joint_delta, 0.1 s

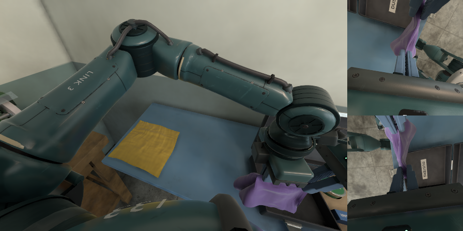R joints 112 72 -104 131 107 -82 -40, 327 -232 204, -2 20 -98, 99 14 0, 9. L joints 108 -3 -98 99 103 -68 19, 319 -146 202, 3 -20 -98, -99 -15 0, 3. Torso joints 429. Base. Head 20 41. Camera 108 29 525, 71 26 -66, 35 -94 0

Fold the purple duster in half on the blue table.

R500503500501499500499496 L500498500499500499501497 B499498499 E499500
